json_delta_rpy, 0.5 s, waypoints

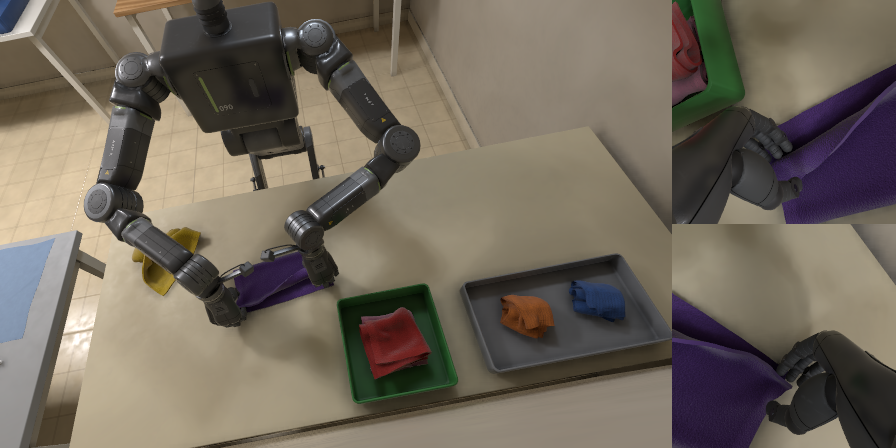R 514 -107 36, -46 -7 -88, 88 11 -47, 32, tips 15 24 124, 21 71 125, 4 70 125, -13 70 122, -28 72 109. L 455 111 36, -45 -13 -88, -85 -26 47, 32, tips 15 -23 125, 21 -70 125, 4 -70 125, -13 -70 122, -28 -72 109. Base. Camera 824 210 910, -50 -2 -87, 14 99 -10

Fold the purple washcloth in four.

{"right": {"position": {"x": 35.8, "y": 4.5, "z": 9.4}, "rotation": {"roll": 1.6, "pitch": -13.2, "yaw": -0.1}, "grip": 0.34, "thumb": {"thumb_x": 0.0, "thumb_y": -1.9, "thumb_z": 0.0}, "index": {"index_x": 0.0, "index_y": 1.4, "index_z": 0.0}, "middle": {"middle_x": 0.0, "middle_y": 1.5, "middle_z": 0.0}, "ring": {"ring_x": 0.0, "ring_y": 2.0, "ring_z": 0.0}, "little": {"little_x": 0.0, "little_y": 2.0, "little_z": 0.0}}, "left": {"position": {"x": 49.5, "y": 15.6, "z": 7.6}, "rotation": {"roll": 3.7, "pitch": -12.6, "yaw": -4.8}, "thumb": {"thumb_x": 0.0, "thumb_y": 0.9, "thumb_z": 0.0}, "index": {"index_x": 0.0, "index_y": -1.5, "index_z": 0.0}, "middle": {"middle_x": 0.0, "middle_y": -1.5, "middle_z": 0.0}, "ring": {"ring_x": 0.0, "ring_y": -1.5, "ring_z": 0.0}, "little": {"little_x": 0.0, "little_y": -1.6, "little_z": 0.0}}}
